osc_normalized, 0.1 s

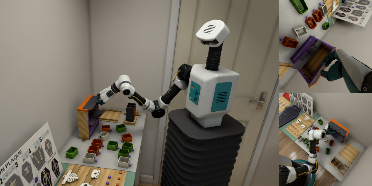R 497 -411 252, 32 -79 -52, 74 56 -38, 16, tips 15 31 124, 24 62 125, 6 62 125, -10 40 66, -21 39 60. Base. Camera 666 820 831, -31 -87 -39, -95 31 5

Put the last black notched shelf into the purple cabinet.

[-0.005, 0.004, -0.012, -0.136, 0.043, 0.125, 0.66, 0.000, 0.000, 0.000, 0.000, 0.000, 0.000, 0.000, 0.000, 0.000, 0.000, 0.000, 0.000, 0.000, 0.000, 0.000, 0.000, 0.000, 0.000]
